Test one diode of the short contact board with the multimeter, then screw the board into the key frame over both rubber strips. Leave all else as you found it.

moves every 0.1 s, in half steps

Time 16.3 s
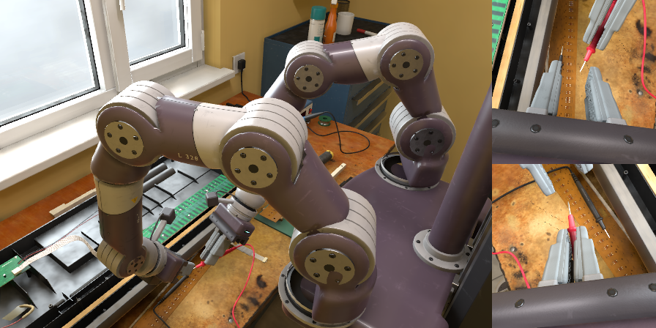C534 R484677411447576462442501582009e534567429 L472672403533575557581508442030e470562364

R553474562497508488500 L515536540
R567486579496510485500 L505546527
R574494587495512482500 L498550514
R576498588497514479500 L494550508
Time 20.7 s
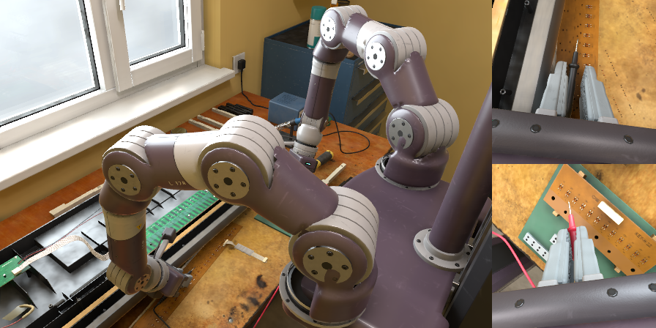C534 R539682475475591466479529593009e560562482 L469692410532575558582508443019e466582370

hold
hold
hold
L503498499
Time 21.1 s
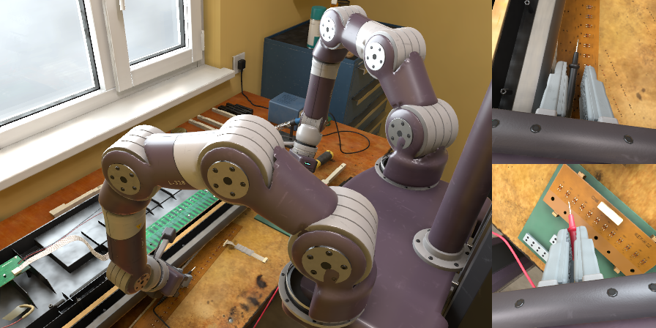C534 R539682475475591466480529593009e560562481 L469692410532575558582508443019e466582370

hold
L502498501500502500481
L500498500
hold
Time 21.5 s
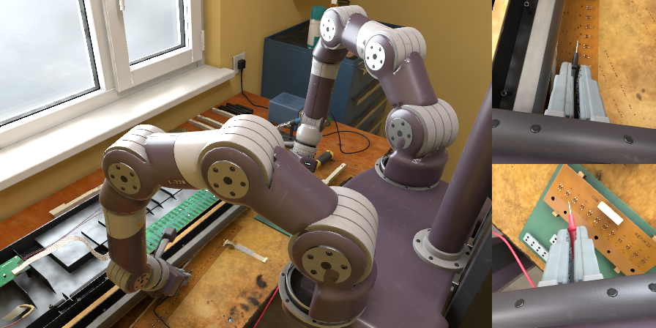C534 R539682475475591466480529593009e560562482 L469692410533575557582508443009e466582370

hold
L501496498
L501490498
L503480499
L503466499
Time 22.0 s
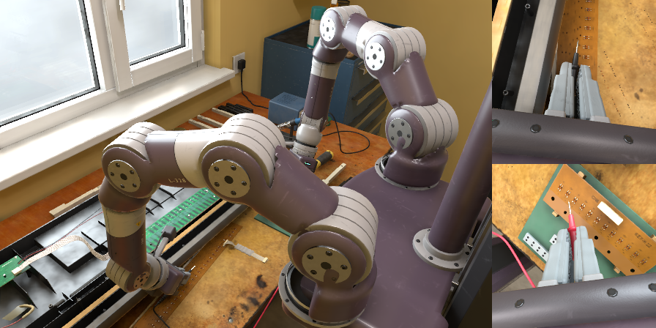C534 R539682475475591466480529593009e560562482 L469690410532575557582508443009e466580370

L501466498
L500480500
L500494500500500500500
hold
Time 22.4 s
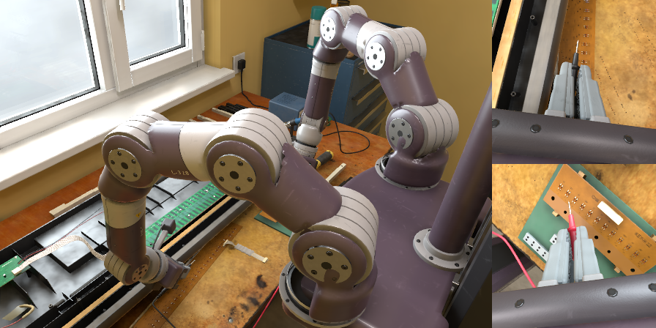C534 R539682475475591466480529593009e560562482 L469686410532575557582508443009e467576370

L501498498
hold
L503494497
L506486496
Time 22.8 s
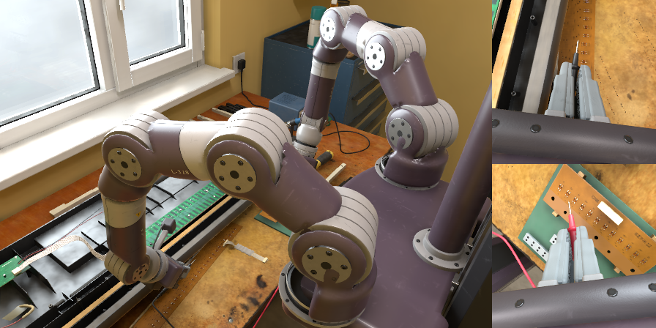C534 R539682475475591466480529593009e560562482 L470685410532575557582509443009e467576370

L511474496
L519458498
L532452506496498498500
L546458525492496498500
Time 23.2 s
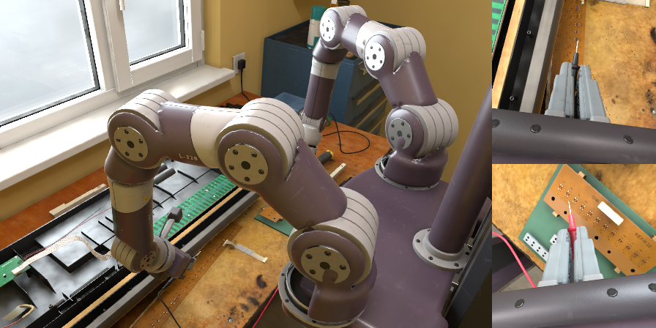C534 R539682475475591466480529593009e560562482 L474677411531577556583508444009e470568370

L557470544488496497500
L565482559486494496500
L568490568482492496500
L567496570480490495500
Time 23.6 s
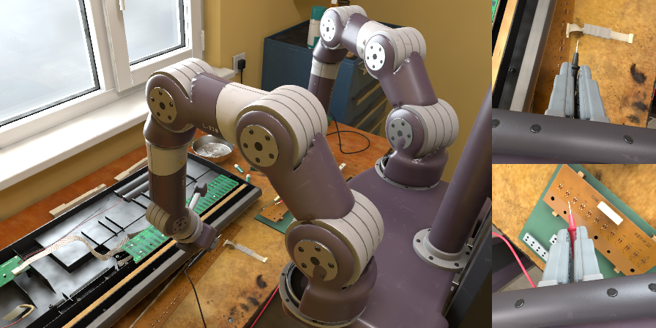C534 R539682476475591466480529593009e560562482 L488674424531582548585499448009e481561383

L569498571478488494500
L571500575476488495500
L572500577474488495500
L569500576476488495500
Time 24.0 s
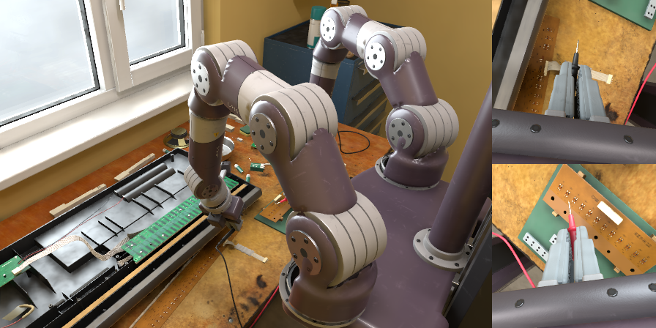C534 R539682476475591466480529593009e560562481 L503675440531588535589486457009e495558399

L566500572478488494500
L563502569478488494500
L559506562482490496500
L550514554488494497500
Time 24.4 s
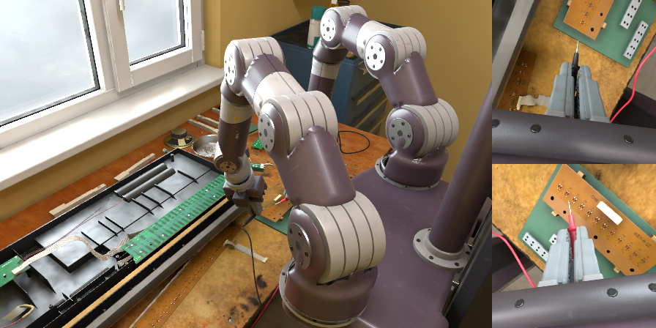C534 R539682476475591466480529593009e560562481 L516676454531592524591478466009e507560411

L539520544495496497500
L530526536498498499500
L522526528
L516520518
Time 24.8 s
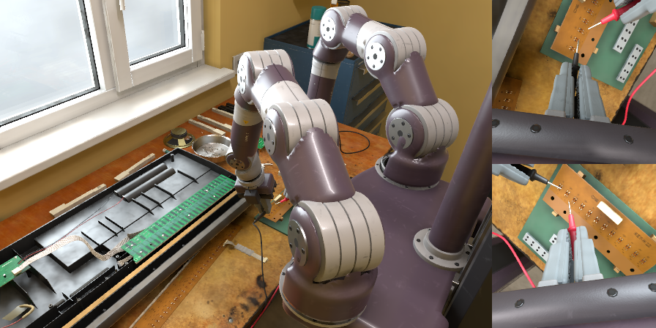C534 R539682476475591466480529593009e560562481 L522681461532592522592476468009e512567417

L507510508
L504504502
L501500498
hold
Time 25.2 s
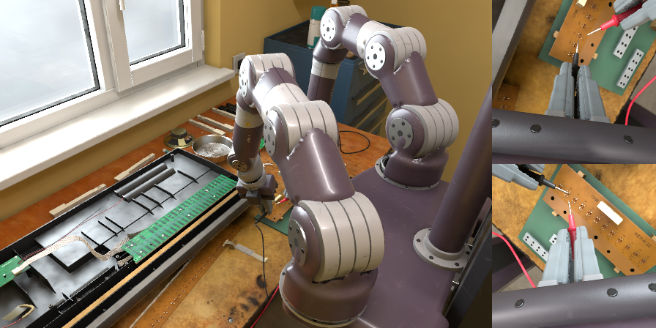C534 R539682476475591466480529593009e560562481 L523682462532592522592476468009e513569417

hold
hold
hold
L500498496
